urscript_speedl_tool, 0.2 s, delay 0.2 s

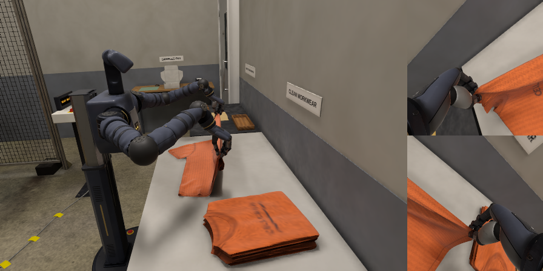R 51 470 1008, -8 100 -1, 99 8 6, 1, tips 15 34 125, 22 50 126, 5 51 126, -12 47 122, -28 49 109. L 70 478 1631, -9 100 0, -99 -9 -6, 1, tips 16 -37 124, 20 -55 125, 5 -51 127, -12 -47 122, -27 -49 109. Base. Camera 1499, -2 36 93, 100 5 0

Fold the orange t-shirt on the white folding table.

speedl(in_tool([0.001, -0.072, -0.060, 0.00, 0.00, 0.00]), a=5) # right
rq_move(255) # right
set_thumb([0.000, 0.000, 0.000]) # right
set_index([0.000, 0.000, 0.000]) # right
set_middle([0.000, 0.000, 0.000]) # right
set_ring([0.000, 0.000, 0.000]) # right
set_little([0.000, 0.000, 0.000]) # right
speedl(in_tool([0.000, 0.084, -0.065, -0.04, -0.02, -0.01]), a=5) # left
rq_move(254) # left
set_thumb([0.000, 0.000, 0.000]) # left
set_index([0.000, 0.000, 0.000]) # left
set_middle([0.000, 0.000, 0.000]) # left
set_ring([0.000, 0.000, 0.000]) # left
set_little([0.000, 0.000, 0.000]) # left
set_base([0.000, 0.000, 0.00])
